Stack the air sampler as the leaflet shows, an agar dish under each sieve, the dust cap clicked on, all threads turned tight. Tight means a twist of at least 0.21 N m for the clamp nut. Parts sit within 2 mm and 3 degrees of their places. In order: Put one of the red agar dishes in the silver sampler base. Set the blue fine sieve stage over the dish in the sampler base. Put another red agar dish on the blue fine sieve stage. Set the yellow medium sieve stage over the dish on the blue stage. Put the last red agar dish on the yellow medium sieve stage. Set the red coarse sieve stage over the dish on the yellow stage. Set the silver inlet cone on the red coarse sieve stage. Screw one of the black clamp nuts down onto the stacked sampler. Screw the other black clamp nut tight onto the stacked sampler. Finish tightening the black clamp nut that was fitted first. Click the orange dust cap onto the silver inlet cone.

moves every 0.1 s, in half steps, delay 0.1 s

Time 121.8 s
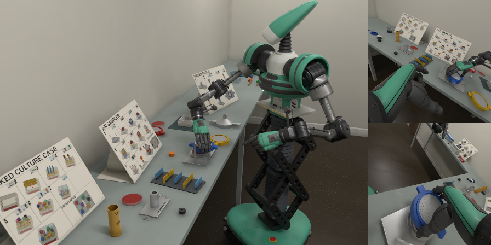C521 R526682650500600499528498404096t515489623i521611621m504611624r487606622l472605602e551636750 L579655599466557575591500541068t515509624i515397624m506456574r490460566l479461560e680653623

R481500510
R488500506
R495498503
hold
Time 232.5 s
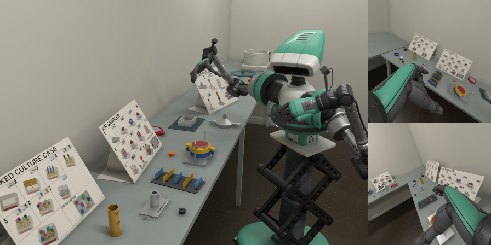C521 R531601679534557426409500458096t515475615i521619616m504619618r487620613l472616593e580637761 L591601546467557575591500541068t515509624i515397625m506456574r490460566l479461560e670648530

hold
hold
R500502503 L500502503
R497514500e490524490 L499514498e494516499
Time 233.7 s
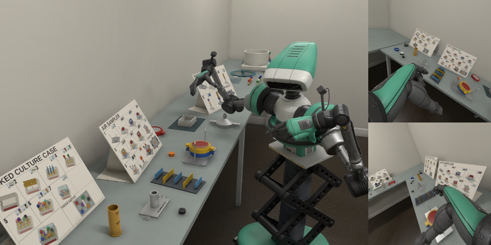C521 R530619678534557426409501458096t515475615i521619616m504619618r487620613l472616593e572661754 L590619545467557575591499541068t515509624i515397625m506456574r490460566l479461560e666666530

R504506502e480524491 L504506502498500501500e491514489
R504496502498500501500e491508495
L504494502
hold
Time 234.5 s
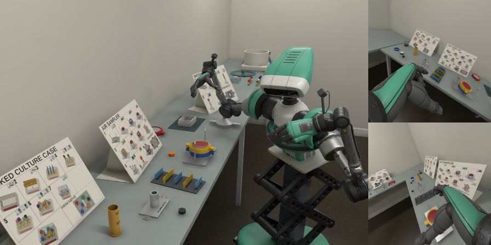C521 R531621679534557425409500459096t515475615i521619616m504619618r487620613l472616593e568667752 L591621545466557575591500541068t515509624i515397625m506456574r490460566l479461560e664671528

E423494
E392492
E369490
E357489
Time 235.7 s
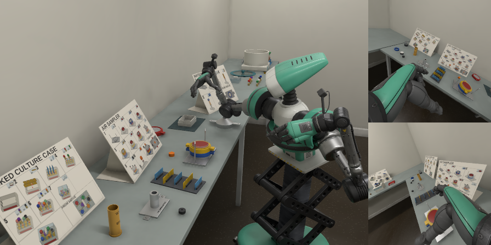C521 R531621679534557425409500459096t515475615i521619616m504619618r487620613l472616593e568667752 L591621545466557575591500541068t515509624i515397625m506456574r490460566l479461560e664671528

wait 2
R481502506509498504500t500498499i500502499m500502498r500502499l500502498
R458506513520498510500t500496498i500504497m500504497r500504498l499503497
R444518518527500513500r500503498
R439532519532500516500
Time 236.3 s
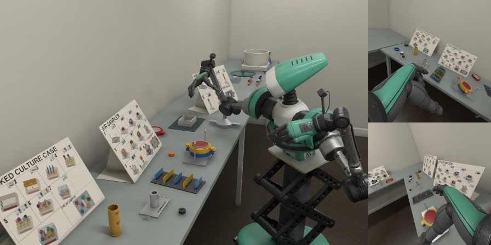C521 R526622680533563430409500457096t515473614i521620615m504621616r487622612l472617592e568663753 L591621545466557575591500541068t515509624i515397625m506456574r490460566l479461560e664671528

R437546519532500516500
R441556519532500516500
R444566516534500517500
R448574513534498517500
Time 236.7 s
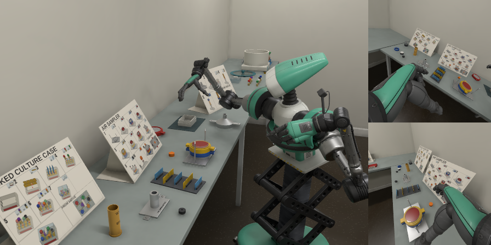C521 R513632685525581447410500457096t515471613i521622613m504623615r487623611l471618592e569654756 L591621545466557575591500541068t515509624i515397625m506456574r490460566l479461560e664671528

R453582512532498516500
R459586511534500515500
R467586507534500517500
R473582506532498518500
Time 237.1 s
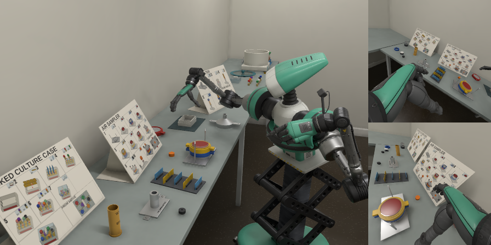C521 R502649688516594470410501456096t515471613i521623613m504623615r487623611l471618592e569654757 L591621545466557575591500541068t515509624i515397625m506456574r490460566l479461560e664671528

R482570504527498513500
R490552502520500510500
R494530499514500507500
R498516498507500505500
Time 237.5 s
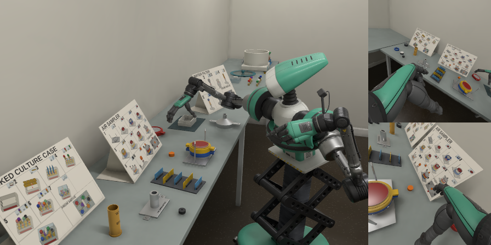C521 R498664690506599489411501455096t515471613i521622613m504623615r487623611l471618592e570657757 L591621545466557575591500541068t515509624i515397625m506456574r490460566l479461560e664671528

R500506500
hold
hold
R481504518500502500500e503492504
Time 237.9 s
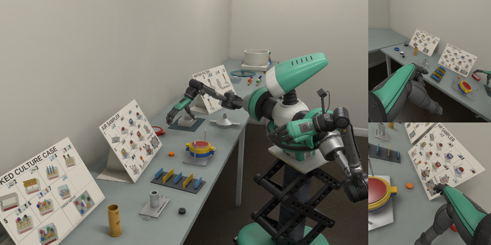C521 R497667690504600492411500455096t515471613i521623613m504623615r487623611l471618592e571658757 L591621545466557575591500541068t515509624i515397625m506456574r490460566l479461560e664671528

R461510539502504502500
R446514554502506502500
R439520560502506502500
R433520563503508504500
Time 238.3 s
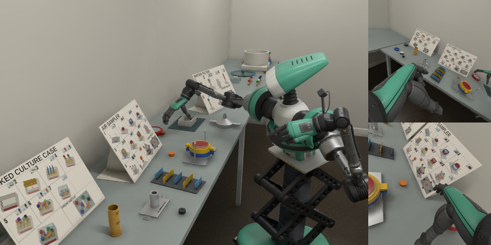C521 R490669697504600494410501457096t515471613i521622613m504623615r487623611l471618592e571656757 L591621545466557575591500541068t515509624i515397625m506456574r490460566l479461560e664671528

R434520565503508505500
R435520563503506504500
R436522565505506503500e487468497
R435522569505508503500e478506484
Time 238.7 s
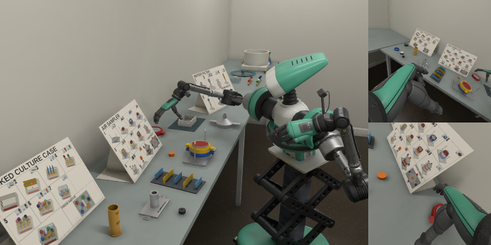C521 R476674710502600495408500461096t515471613i521623613m504623615r487623611l471618592e570650757 L591621545466557575591500541068t515509624i515397625m506456574r490460566l479461560e664671528

R436526566503508504500e470536474
R437534562503508504500
R441536559503506504500
R453532547503504504500
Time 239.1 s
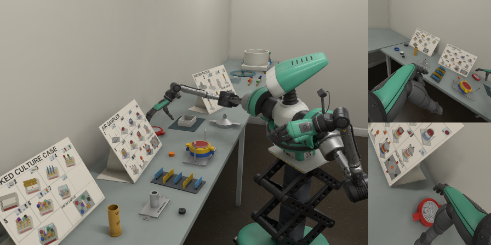C521 R463680724501600498406500466096t515471613i521623613m504623615r487623611l471618592e563654753 L591621545466557575591500541068t515509624i515397625m506456574r490460566l479461560e664671528

R466530532503504504500
R479522519
R491514508
hold
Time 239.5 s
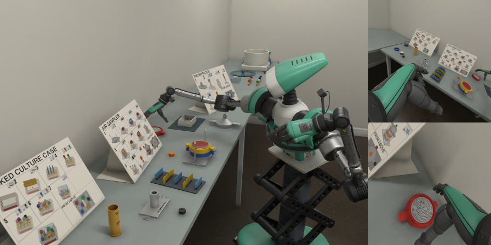C521 R454686732499600499405499468096t515471613i521623613m504623615r487623611l471618592e558658747 L591621545466557575591500541068t515509624i515397625m506456574r490460566l479461560e664671528

R500502500
hold
hold
R502510498
R503522493
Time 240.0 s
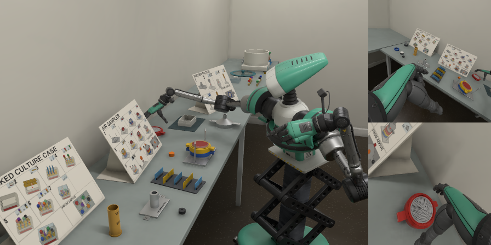C521 R454687732499600499405498468096t515471613i521623613m504623615r487623611l471618592e558658747 L591621545466557575591500541068t515509624i515397625m506456574r490460566l479461560e664671528

R504532491500498500500
R502536491
R503538493
R501538496
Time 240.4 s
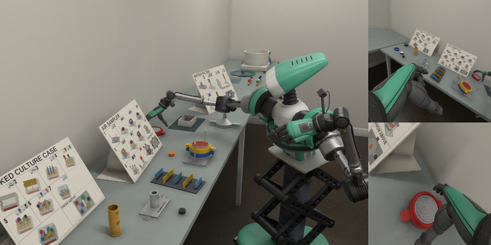C521 R455693730499600499405498467096t515471613i521623613m504623615r487623611l471618592e560660748 L591621545466557575591500541068t515509624i515397625m506456574r490460566l479461560e664671528

R502532498
R500522498
R500514500
R500510500
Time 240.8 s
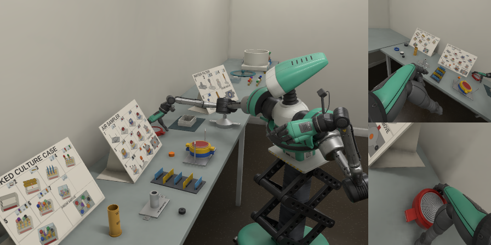C521 R455700730499600499405498467096t515471613i521623613m504623615r487623611l471618592e561662748 L591621545466557575591500541068t515509624i515397625m506456574r490460566l479461560e664671528

hold
hold
R500506500
hold
hold
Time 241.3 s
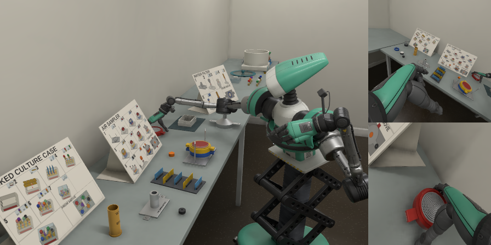C521 R455700730498600499405498467096t515471613i521623613m504623614r487623611l471618592e561663748 L591621545466557575591500541068t515509624i515397625m506456574r490460566l479461560e664671528

R500492500
R500480500t500503502i500498502m500497502r500497502l501497503
R500480500500498500500t500505503i500495504m500495504r500494504l501495505
Rt500505503i500495504m500495504l500495505
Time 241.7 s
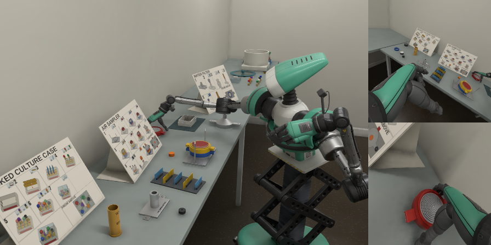C521 R455698730499600499406499467096t515472614i521622614m504621616r487621612l472616593e560662748 L590621545467557575591500541068t515509624i515397625m506456574r490460566l479461560e664671528

R502498500500500500500i500494504m500495504r500495503l500495504
Ri500494504m500495503r500495503l500495504
Rt500502501i500499500m500494503r500496503l500494504
Rt500503501m500494503r500496503l500492505
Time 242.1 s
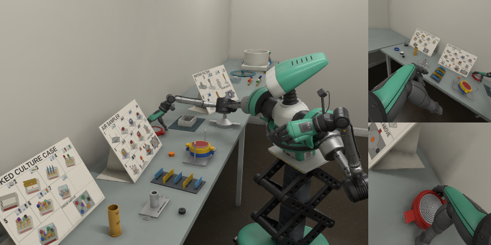C521 R455698729499600499406499467096t515477617i521615619m504615621r487614617l472608600e560662748 L591621545466557575591500541068t515509624i515397625m506456574r490460566l479461560e664671528

Rt500504502m500495503r500496503l500495503
Rt500504503i500501500m500501500r500495503
Ri500501500r500494502
Rt500505503m500502498r500494501
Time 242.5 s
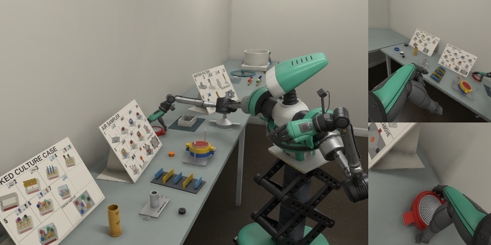C521 R455698730499600499406499467096t515481620i521617618m504612623r487609621l472602603e560662748 L591621545466557575591500541068t515509624i515397625m506456574r490460566l479461560e664671528

Rt500506503r500495501
Rt500506503r500499500
Rt500508502i500496502m500498501r500504499l500504497
Rt500520504i500490504m500495501
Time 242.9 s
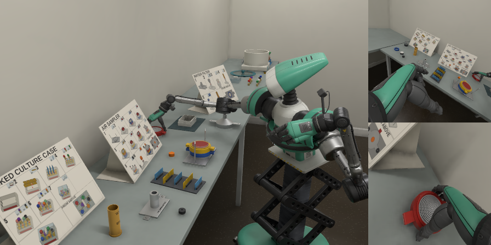C521 R455697730499600500406499467096t515486622i521616618m504613621r487608621l472603603e560662748 L591621545466557575591500541068t515509624i515397625m506456574r490460566l479461560e664671528

Rt500531504i500485505m500492502r501498501
Rt500530503i500486504m500490502r501494502
Rt500527503i499486504m500489502r501493502
hold
R500498500i499487504r501495501
hold
R500496500
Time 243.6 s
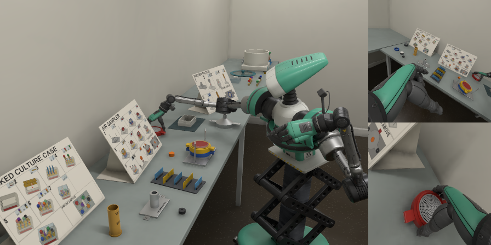C521 R455697730499600500406499467096t516492624i521612620m504612622r487608621l472606600e560662748 L591621545466557575591500541068t515509624i515397625m506456574r490460566l479461560e664671528

R500494500m501489502r501494502
R500492500
R500490500
R500488500t499527502r501496501
R502486500
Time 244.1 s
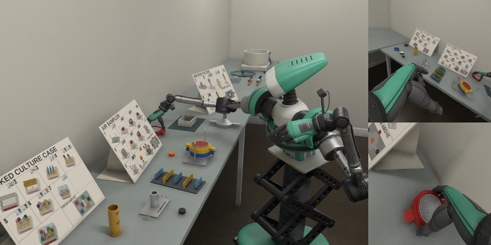C521 R455697730499600499406499467096t516492624i522612620m504612622r487608621l472606600e560662748 L590621545466557575591500541068t515509624i515397625m506456574r490460566l479461560e664671528

hold
R500494500
R500496500
hold
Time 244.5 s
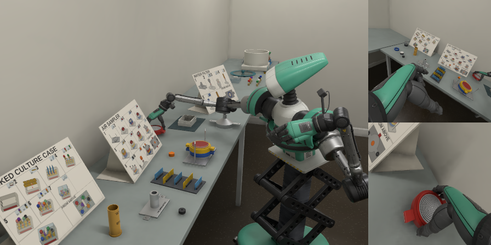C521 R455695730499600500406499467096t516492623i522612620m504612622r487608621l472606600e560661748 L591621545466557575591500541068t515509624i515397625m506456574r490460566l479461560e664671528

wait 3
R502496500
Rt498527503i498488504m501489502r501495501
hold
hold
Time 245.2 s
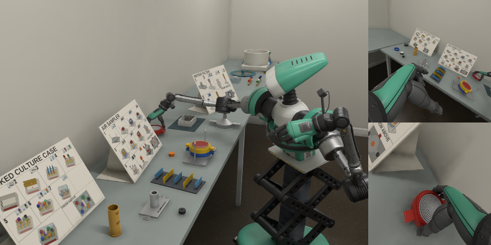C521 R455695730499600499406499467096t516492624i521612620m504612622r487608621l472606600e560661748 L590621545466557575591500541068t515509624i515397625m506456574r490460566l479461560e664671528

R507490496r501493502
R517482492
R528474486
R539468480r501495501
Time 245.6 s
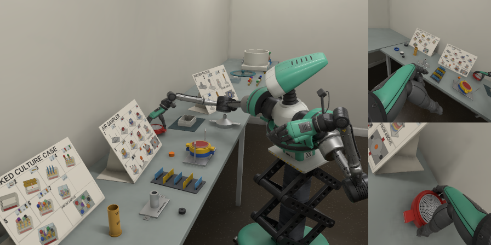C521 R458692728499600500406499467096t515491624i521612620m504612622r487608621l472606600e563659751 L590621545467557575591500541068t515509624i515397625m506456574r490460566l479461560e664671528

R547460470500498500500e537450539
R551458461e536456533
R551458451500496500500m502489502r501493502
R551462449500496500500
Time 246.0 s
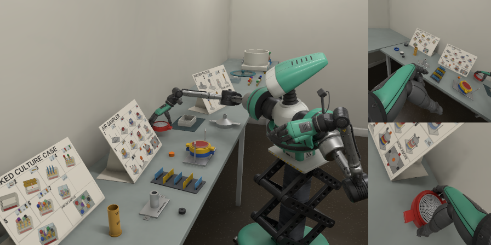C521 R467685722499600500406499466096t515491624i521612620m504612622r487608621l472606600e569652757 L591621545467557575591500541068t515509624i515397625m506456574r490460566l479461560e664671528

R549466449500496498500
R546468447500496498500t498527503r501494502
R543470444
R541474440500496500500m501489502r501495501
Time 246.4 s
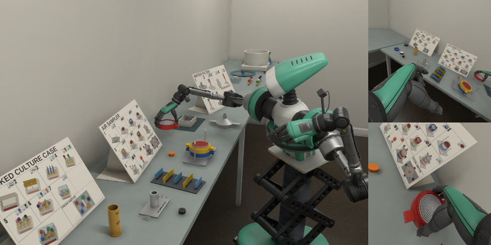C521 R477678711498600500407498464096t515491624i521612620m504612622r487608621l472606600e572655758 L590621545467557575591500541068t515509624i515397625m506456574r490460566l479461560e664671528

R538478437500494498500r501497501
R536478435
R533482434500496500500r501495501
R533482432
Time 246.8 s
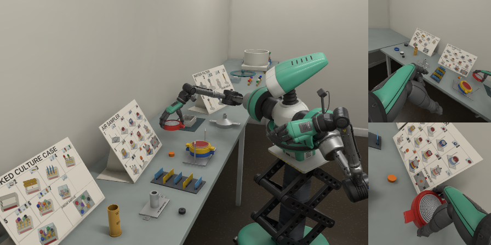C521 R485674697499600500408499461096t515492624i521612620m504612622r487609621l472606600e571652758 L590621545467557575591500541068t515509624i515397625m506456574r490460566l479461560e664671528

R532486430500496500500
R530488430500496500500r501494502
R532490430500496500500
R534494429498496500500
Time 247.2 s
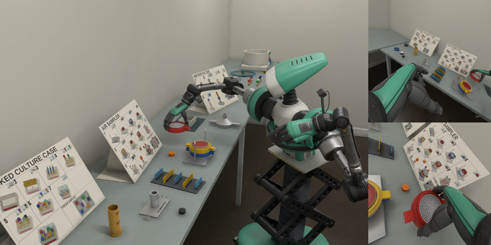C521 R492672683499600501409499459096t515491624i521612620m504612622r487608621l472606600e570633758 L590621545466557575591500541068t515509624i515397625m506456574r490460566l479461560e664671528

R534496429498496500500t500527503r501496501
R537498431498496500500
R541500434
R546502437500498500500
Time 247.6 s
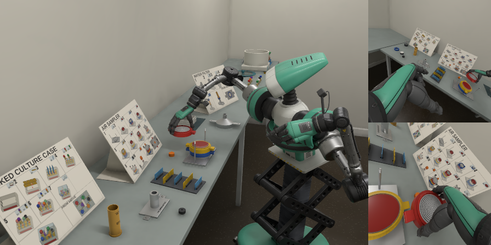C521 R501672667499600500410499456096t515491624i521612620m504612622r487609621l472606600e567614750 L590621545467557575591500541068t515509624i515397625m506456574r490460566l479461560e664671528

R551502442500498500500
R554502448
R555504458
R551504469
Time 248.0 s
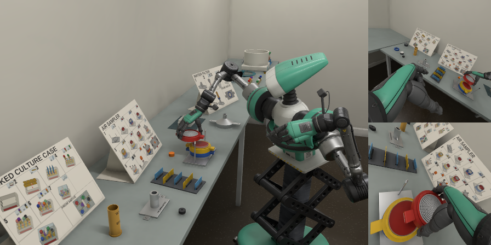C521 R511672656499600500411499455096t515491624i521612620m504612622r487609621l472606600e566607745 L591621545466557575591500541068t515509624i515397625m506456574r490460566l479461560e664671528

R546502478
R539500484
R527500490
R516500497
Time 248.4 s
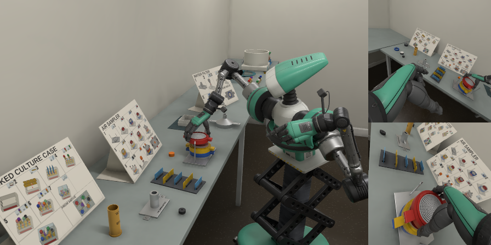C521 R521673652499600500411499455096t515491624i521612620m504612622r487609621l472606600e566603743 L591621545466557575591500541068t515509624i515397625m506456574r490460566l479461560e664671528

hold
R502498500
hold
Ri498488503r501495501
hold
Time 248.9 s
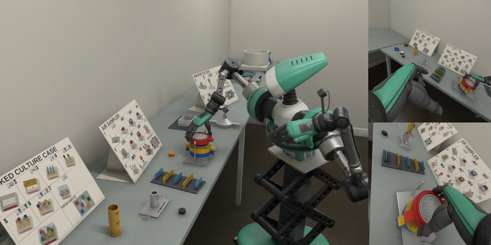C521 R521674652499600500411499455096t515491624i521612620m504612622r487608621l472606600e566603743 L591621545466557575591500541068t515509624i515397625m506456574r490460566l479461560e664671528

hold
R504516501t500526503r501493502
R509534502
R507532503
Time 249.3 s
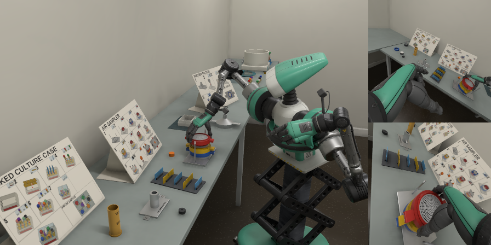C521 R522676652499600500411499455096t515491624i521612619m504612622r487608621l472606600e565604743 L591621545466557575591500541068t515509624i515397625m506456574r490460566l479461560e664671528

R502520502i498489504r501495501
R502514500
R502510500
Rr502494502
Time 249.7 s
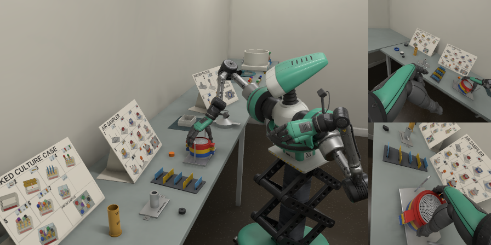C521 R523681652499600499411499455096t516491624i521612620m504612622r487608621l472606600e564605742 L591621545466557575591500541068t515509624i515397625m506456574r490460566l479461560e664671528

R500504502
hold
Rr501495501
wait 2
R500500500t498526502r501493502
R500496502
R501496504500498500500
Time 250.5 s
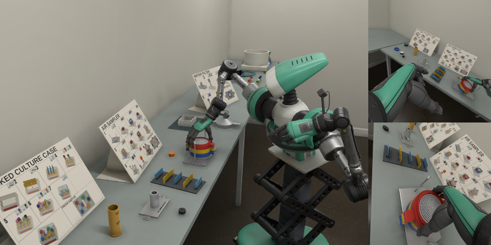C521 R523681652499600499411499455096t516492624i521612620m504612622r487608621l472606600e564605742 L591621545466557575591500541068t515509624i515397625m506456574r490460566l479461560e664671528

R503498504
R503498504500498500500r502495501
R501498504
hold
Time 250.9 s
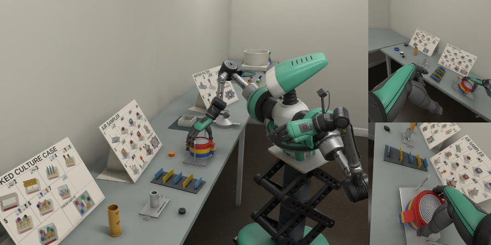C521 R523681652499600499411499454096t516492623i521612620m504612622r487608621l472606600e564606743 L591621545466557575591500541068t515509624i515397625m506456574r490460566l479461560e664671528

Rr501493502
hold
R502498498
hold
R500500498r502494501
hold
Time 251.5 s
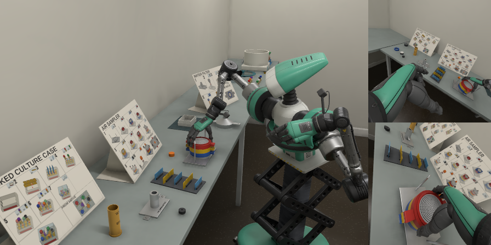C521 R523681652499600499411499454096t516492623i521612620m504612622r487608621l472606600e564606743 L591621545466557575591500541068t515509624i515397625m506456574r490460566l479461560e664671528

hold
Ri499489503r501492502
hold
R500502500t498519503i499492503m501491502r501494502
Rt499506501i499498501m500497501r501498501
Rt500499500i500501500m500501500r500501500
Ri500501499m500501499r500501499l500502499
Rt500499500i500502498m500502498r500502498l500503498
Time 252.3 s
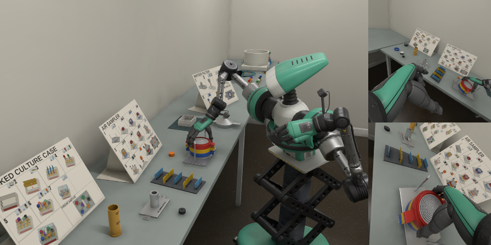C521 R523681652498600499411498454096t515488623i521614619m504613622r487609620l472607600e564606743 L591621545466557575591500541068t515509624i515397625m506456574r490460566l479461560e664671528

Rt500499500i500502498m500503498r500503498l500503498
Rt500496499i500506496m500506496r500506496l500505496
Rt500488494i500512491m500510492r501509494l500509492
Rt501487493i500510494m500507495r501508495l500507494
Rt499492494i500504497m500503498r500504498l500502498
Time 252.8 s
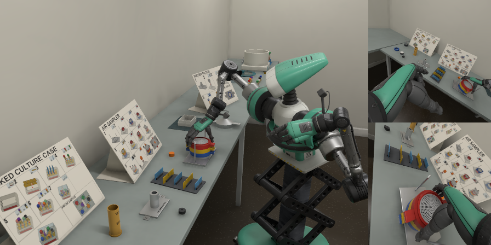C521 R523681652499600499411499454096t516480619i521623612m504622615r487617615l472615593e564606743 L591621545466557575591500541068t515509624i515397625m506456574r490460566l479461560e664671528

Ri500499502m500498502r500501500l500499502
Ri500497503m500496503
Ri500496503m500496503l500500501
Rt500500501i500495503
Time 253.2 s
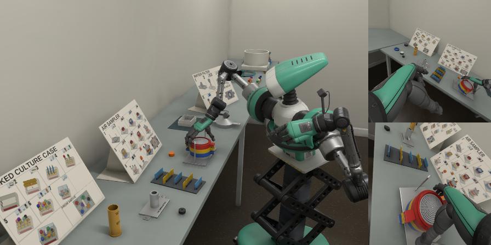C521 R523681652499600499411499454096t515475615i521623613m504620617r487620614l472616593e564606743 L591621545466557575591500541068t515509624i515397625m506456574r490460566l479461560e664671528

Ri500495503
Ri500497502
R502496502
R502492502
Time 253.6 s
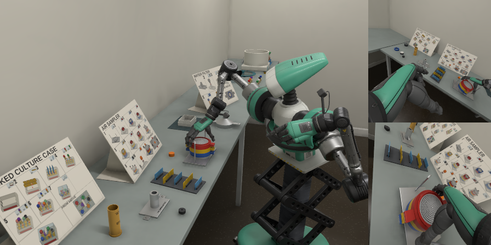C521 R523681652499600499411499454096t515475616i521618616m504619618r487620614l472615595e564606743 L591621545466557575591500541068t515509624i515397625m506456574r490460566l479461560e664671528

R500488500
R500478500
R500468500
R502456500
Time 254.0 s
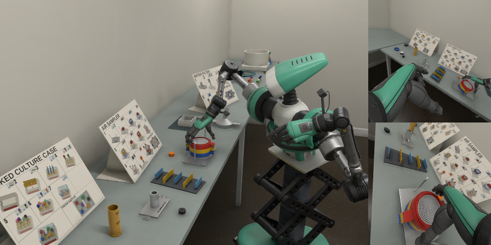C521 R523677652499600499411499454096t515475616i521618616m504619618r487620614l472615595e565605744 L591621545466557575591500541068t515509624i515397625m506456574r490460566l479461560e664671528

R502444500
R502432500498500498500
R501424504497500496500
R502410508493500495500
